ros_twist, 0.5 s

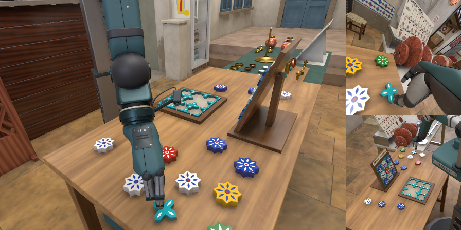R 691 -160 66, 4 6 -100, 93 -36 2, 24, tips 15 20 124, 16 75 125, 6 43 74. Base. Camera 954 -259 392, -77 41 -49, 48 87 -4

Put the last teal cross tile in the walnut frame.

twist: {linear: {x: 0.007, y: 0.015, z: -0.080}, angular: {x: 0.00, y: 0.00, z: 0.01}}
gripper: {position: 0.024}
thumb: {thumb_x: 0.000, thumb_y: 0.000, thumb_z: 0.000}
index: {index_x: 0.000, index_y: 0.000, index_z: 0.000}
middle: {middle_x: 0.000, middle_y: 0.000, middle_z: 0.000}
cmd_vel: {linear: {x: 0.000, y: 0.000}, angular: {z: 0.000}}
